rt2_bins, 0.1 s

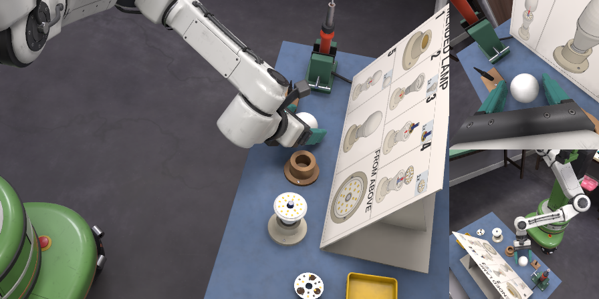R 702 316 24, 37 64 -67, 87 -50 0, 73. Camera 823 -537 1126, -19 55 -82, 95 32 0

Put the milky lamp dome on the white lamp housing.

0 128 129 128 128 128 128 111
